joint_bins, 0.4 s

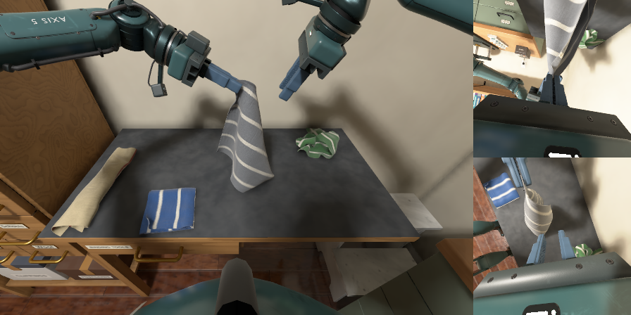R joints 110 39 -86 91 109 -79 -28, 515 -105 1123, 23 39 -89, 97 -16 18, 26. L joints 112 35 -105 83 -18 54 -66, 506 3 1135, -6 -88 -48, 100 -7 0, 2. Torso joints 355. Base. Head 0 42. Camera 113 0 1289, 74 0 -67, 0 -100 0

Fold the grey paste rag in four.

120 135 139 115 147 123 105 61 151 128 120 124 118 146 148 10 128 128 128 128 128 128
